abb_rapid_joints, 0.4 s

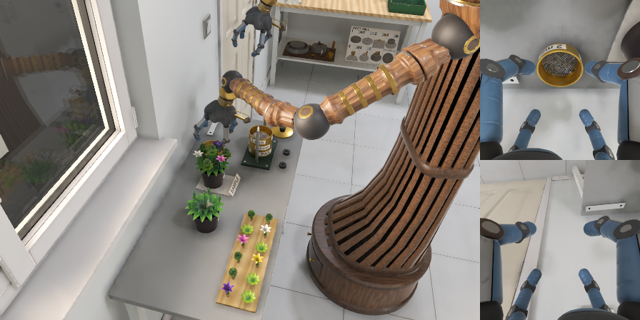R joints 71 71 -87 118 57 -90 13, 676 -400 338, 35 -9 -93, 82 51 26, 111, tips 0 -65 178, 64 0 178, 0 66 179, -65 0 178. L joints 20 57 -86 75 44 -73 1, 800 -3 109, 30 -6 -95, -52 83 -22, 115, tips 0 67 178, 67 1 178, 0 -67 178, -67 0 179. Torso joints 460. Camera 617 1286 1098, 4 -75 -66, -100 -6 2
T_ROB_R: MoveAbsJ [71.5,71.4,-87.1,118.1,56.6,-89.8,12.8], vmax, fine, tool0;
T_ROB_R: g_MoveTo 110.5;
T_ROB_R: Set_thumb [0.0,-64.6,178.4];
T_ROB_R: Set_index [64.5,-0.1,178.4];
T_ROB_R: Set_middle [-0.1,65.5,179.2];
T_ROB_R: Set_ring [-64.7,0.3,178.4];
T_ROB_L: MoveAbsJ [20.3,57.0,-85.8,75.4,44.2,-72.6,1.3], vmax, fine, tool0;
T_ROB_L: g_MoveTo 114.5;
T_ROB_L: Set_thumb [0.0,67.1,178.4];
T_ROB_L: Set_index [66.9,0.5,178.3];
T_ROB_L: Set_middle [-0.1,-67.0,178.5];
T_ROB_L: Set_ring [-67.1,0.1,178.5];
Set_torso [459.6];

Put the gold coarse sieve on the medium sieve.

T_ROB_R: g_MoveTo 110.4;
T_ROB_R: Set_thumb [0.0,-65.1,178.4];
T_ROB_R: Set_index [64.8,-0.1,178.5];
T_ROB_R: Set_middle [-0.1,65.4,179.2];
T_ROB_R: Set_ring [-65.0,0.4,178.4];
T_ROB_L: MoveAbsJ [20.3,56.0,-86.3,74.3,43.0,-71.0,1.2], vmax, fine, tool0;
T_ROB_L: g_MoveTo 115.0;
T_ROB_L: Set_thumb [0.0,67.3,178.5];
T_ROB_L: Set_index [67.2,0.5,178.4];
T_ROB_L: Set_middle [-0.1,-67.3,178.5];
T_ROB_L: Set_ring [-67.5,0.1,178.6];
